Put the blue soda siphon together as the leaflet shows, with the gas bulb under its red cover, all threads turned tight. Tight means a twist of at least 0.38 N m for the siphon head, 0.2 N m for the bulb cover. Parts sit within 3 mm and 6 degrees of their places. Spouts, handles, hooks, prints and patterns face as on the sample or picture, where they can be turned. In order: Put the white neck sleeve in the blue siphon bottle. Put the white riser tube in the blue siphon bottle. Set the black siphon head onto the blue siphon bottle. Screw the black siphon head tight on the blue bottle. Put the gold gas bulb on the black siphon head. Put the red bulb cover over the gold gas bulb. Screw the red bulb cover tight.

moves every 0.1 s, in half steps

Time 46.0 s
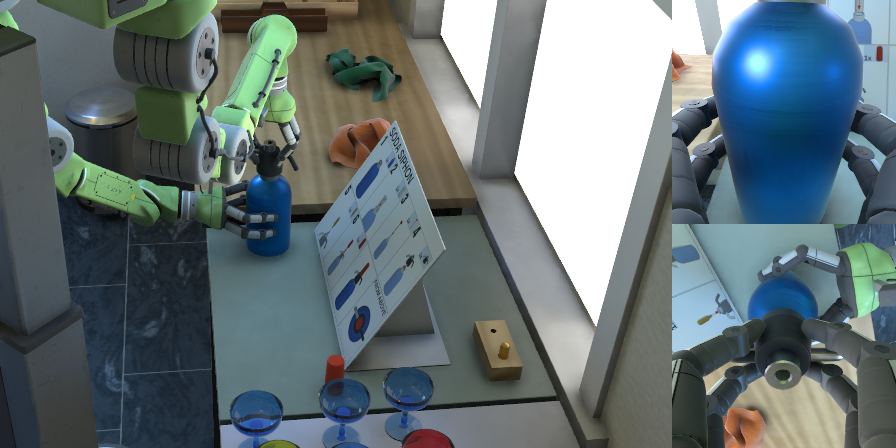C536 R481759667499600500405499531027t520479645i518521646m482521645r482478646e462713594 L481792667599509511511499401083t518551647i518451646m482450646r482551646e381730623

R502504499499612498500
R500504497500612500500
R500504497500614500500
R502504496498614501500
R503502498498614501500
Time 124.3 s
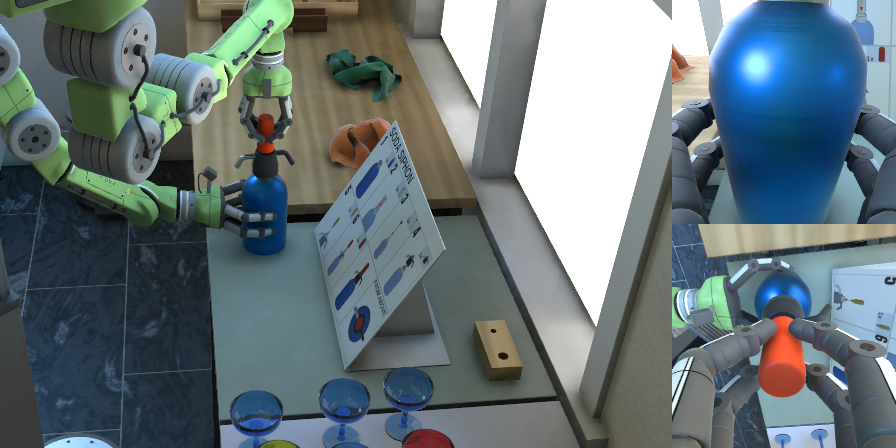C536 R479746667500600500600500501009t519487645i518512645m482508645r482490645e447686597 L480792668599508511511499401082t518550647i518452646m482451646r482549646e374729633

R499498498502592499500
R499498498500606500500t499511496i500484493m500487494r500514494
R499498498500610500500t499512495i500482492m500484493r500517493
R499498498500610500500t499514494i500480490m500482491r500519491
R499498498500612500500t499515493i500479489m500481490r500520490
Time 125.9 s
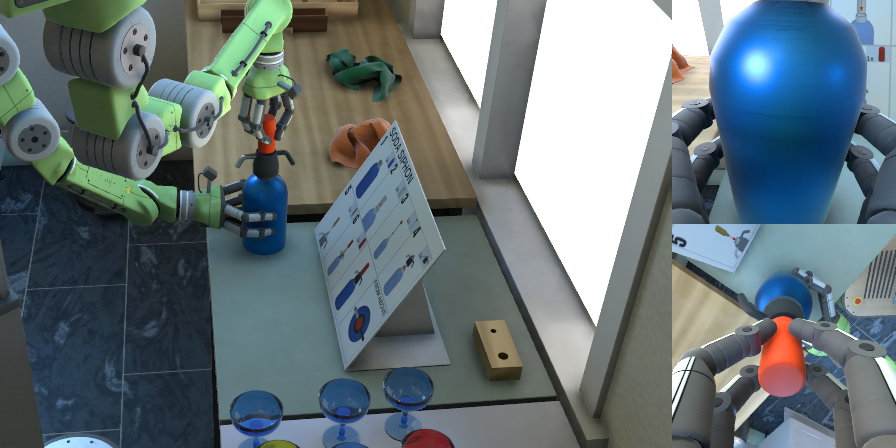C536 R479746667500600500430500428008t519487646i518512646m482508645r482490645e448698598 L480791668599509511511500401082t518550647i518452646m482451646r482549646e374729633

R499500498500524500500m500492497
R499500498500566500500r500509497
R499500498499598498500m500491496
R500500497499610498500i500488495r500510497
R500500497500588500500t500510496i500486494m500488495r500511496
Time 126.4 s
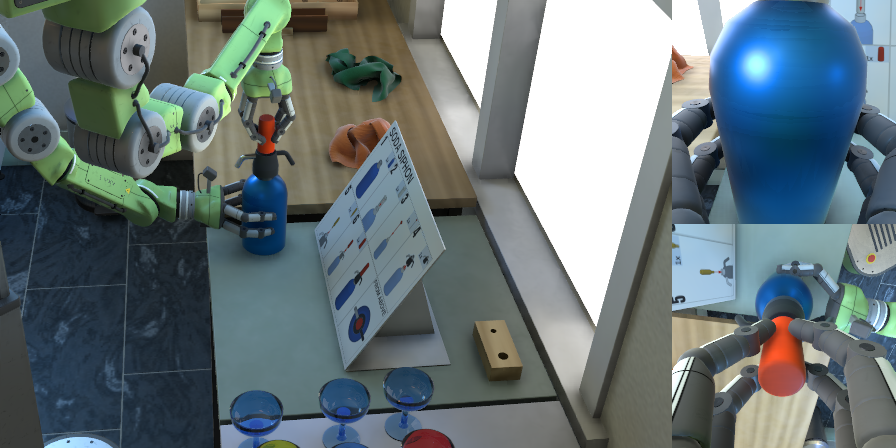C536 R479746667500600500404500471009t519487646i518512646m482509645r482491645e448701599 L480791668599509511511500401082t518550647i518452646m482451646r482550646e374729633

R499500496500546500500t500512495i500485493m500486494r500511495
Rt500514494i500483492m500486493r500510495
Rm500488494r500509495
R500498497t499512495i500484493m500489495r500508496
R500498497500514500500i500485493m500491496r500507496
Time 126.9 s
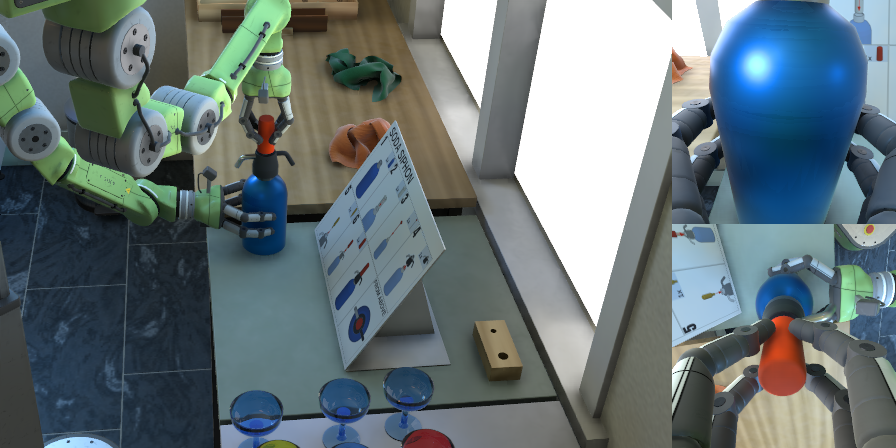C536 R479746667500600499400500500010t519486646i518512646m482507645r482493645e448701599 L480791667599509510510500401082t518550647i518453646m482451646r482550646e374729634

R500498497500538500500
R499498498500544500500
R499498498502528499500r500505497
Rt500515494i500484493
Ri500483493m500488494r500510494
hold
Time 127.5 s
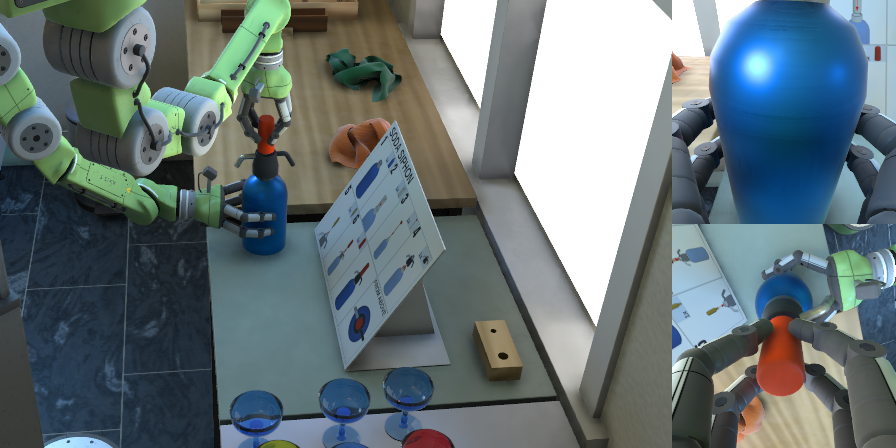C536 R479746667500600499402500520010t519485647i518511645m482506644r482495644e448702599 L480791667599509509509500400081t518550647i518453646m482451647r482550646e374729634

Rt500511496i500487495m500491496r500506496 Lt500491500i500517499m500517499r500481499
Rt499496499i500504500m500508501r500490501 Lt500499500i500500501m500500501r500500501
Rt499480500i500523501m500527502r500472502 Lt500501500i500499500m500499500r500501500
Rt499475500i500530501m500534502r500465502 Lt500502500i500499500m500499500r500501500
Rt499478500i500527501r500465502 Li500499500m500499500r500501500
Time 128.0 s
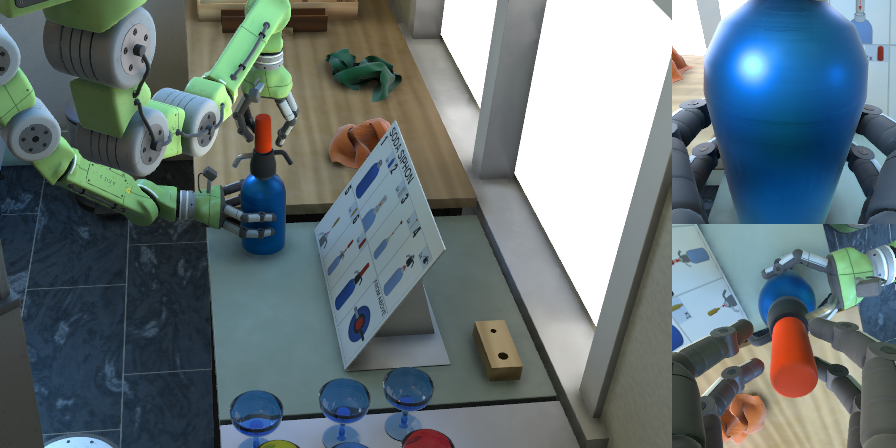C536 R479746667500600500402500522052t518465647i518532647m482532647r482469646e448702599 L480792668599509511511500401087t518553647i518450647m482449647r482551646e374729634

Rt500490500i500514500r500483500 Lt500502500i500498500m500498500r500503500
Ri500505500m500505500r500495500 Lt500508500i500490500m500491500r500508500
Rt500501500r500501500 L499498498t500513500i500485500m500487500r500513500
Lt500513500i500482500m500484500r500516500
Lt500514500i500484500m500485500r500515500
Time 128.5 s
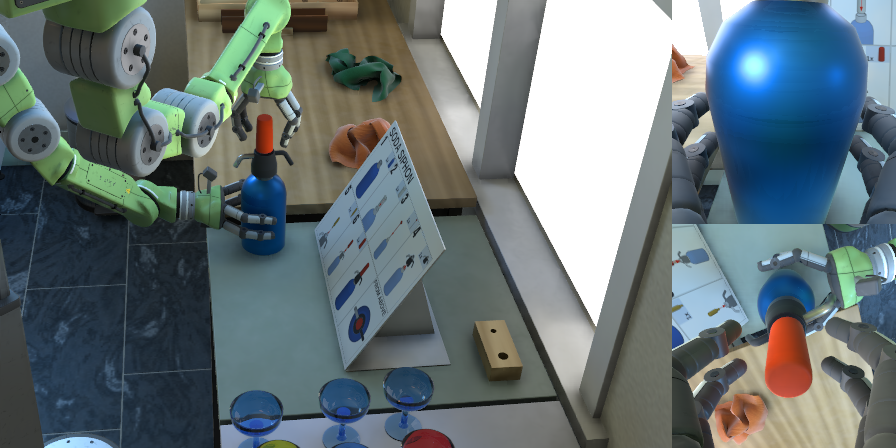C536 R479746667500600500403500522066t518459647i518541647m482540647r482459646e448703599 L480792668599509511511499401118t518567647i518432647m482433647r482567647e374729633

Lr500510500
hold
hold
hold
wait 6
R499492498
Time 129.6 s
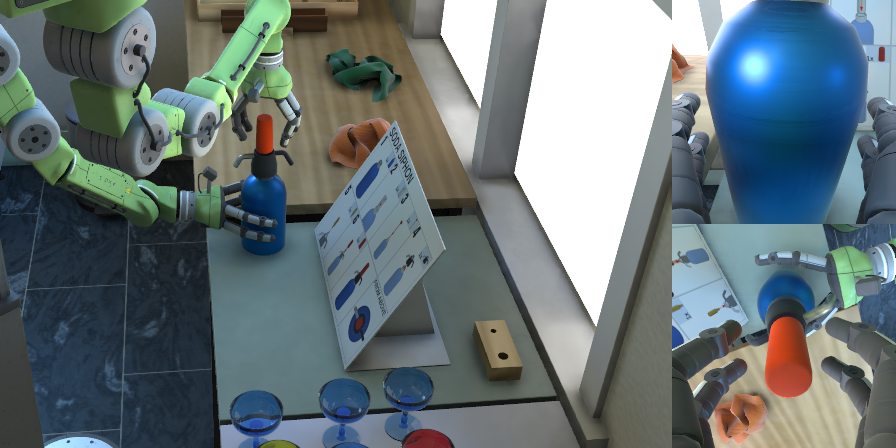C536 R479746667500600500403500522066t518459647i518541647m482540647r482459646e448703599 L480792668599509511511499401126t518574647i518425647m482426647r482574647e374729633

R498482497
R498464497 L492498499
R500446497 L480496497
R507430495 L465496495
R515424490 L454494494
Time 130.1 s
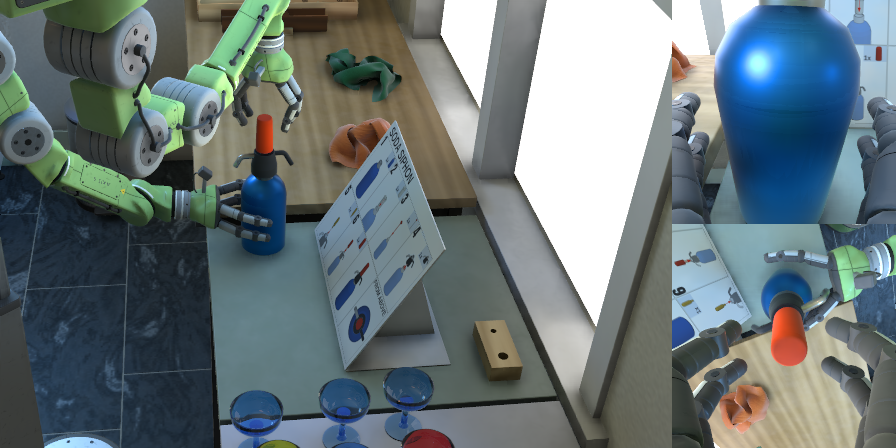C536 R480736667500600500403500522066t518459647i518541647m482540647r482459646e449697600 L477791667599509511511500401126t518574647i518425647m482426647r482574647e370730631

R535436480 L438492492
R563466468 L421490492
R574490462 L411492489
R569498466 L417492490
R552500473 L434492490
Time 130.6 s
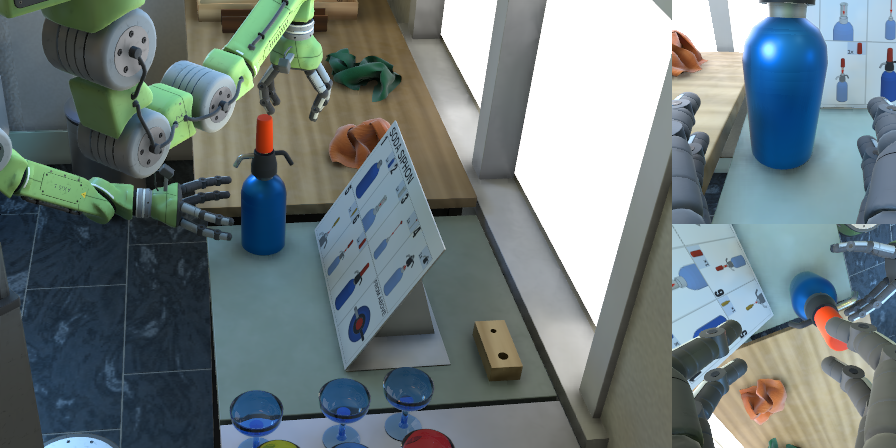C536 R495727660500600500403500522066t518459647i518541647m482540647r482459646e456690598 L457790665599509511511499401126t518574647i518425647m482426647r482574647e354731620

R535500480e512468489 L454494494e483500483
R519498489 L473496497
R507498495 L487498499
hold
R499498498500500500500
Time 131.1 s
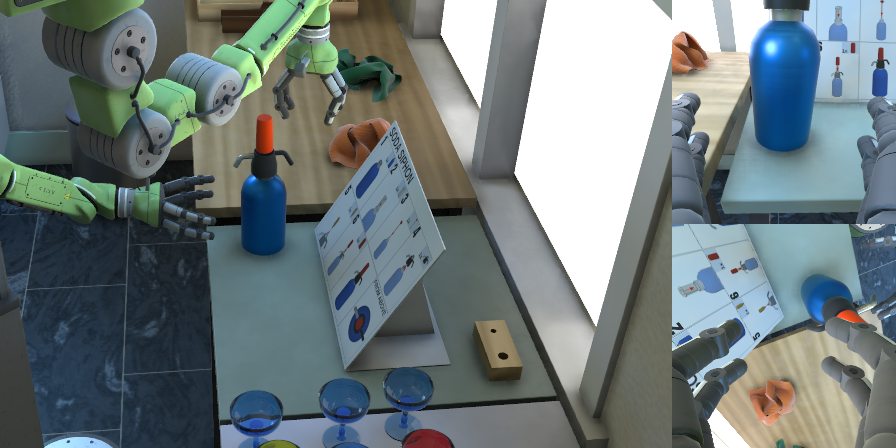C536 R500728658500600500403500522066t518459647i518541647m482540647r482459646e457686597 L450789664599509511511499401126t518574647i518425647m482426647r482574647e351730616

R499498498
hold
hold
hold
hold
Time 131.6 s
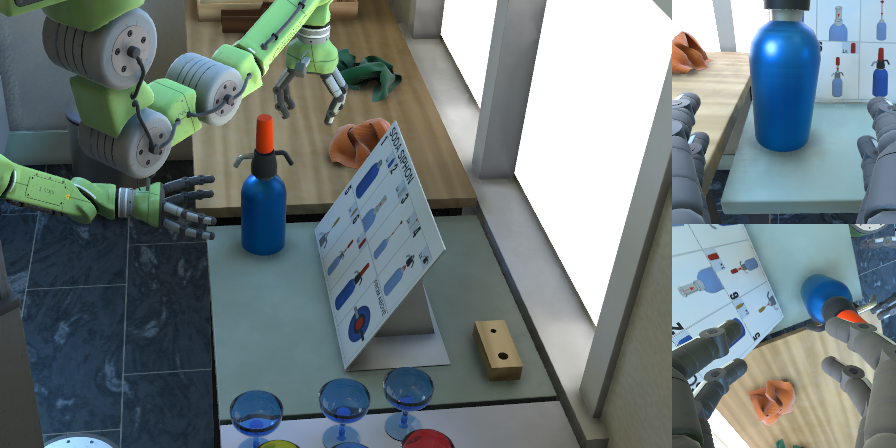C536 R500727658500600500403500523066t518459647i518541647m482540647r482459646e457686597 L451789664599509511511499401126t518574647i518425647m482426647r482574647e351730616

hold
hold
hold
hold
hold
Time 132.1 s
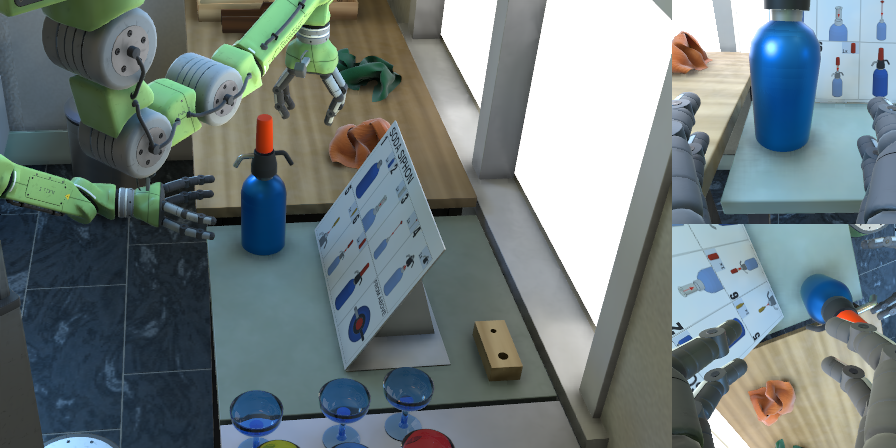C536 R500727658500600500403500522066t518459647i518541647m482540647r482459646e457686597 L451789664599509511511499401126t518574647i518425647m482426647r482574647e351730616

done
